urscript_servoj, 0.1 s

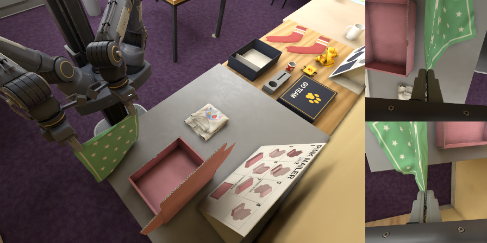R joints 49 16 58 95 -39 69 -73, 471 -304 270, 23 -2 -97, 97 0 23, 2. L joints -46 42 -2 73 -24 71 -39, 472 -96 269, 23 2 -97, -97 1 -23, 2. Torso joints 504. Base. Camera 889 -253 832, -39 39 -83, 69 73 2
servoj([0.8533, 0.2767, 1.0103, 1.6646, -0.6750, 1.1970, -1.2804]) # right
rq_move(249) # right
servoj([-0.8100, 0.7392, -0.0374, 1.2770, -0.4198, 1.2446, -0.6747]) # left
rq_move(251) # left
set_torso([0.504])
set_base([0.000, 0.000, 0.0000])

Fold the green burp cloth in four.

servoj([0.9189, 0.1784, 1.0374, 1.6888, -0.5765, 1.2170, -1.3450]) # right
rq_move(255) # right
servoj([-0.8404, 0.6916, -0.0269, 1.3052, -0.4084, 1.2869, -0.6518]) # left
rq_move(252) # left
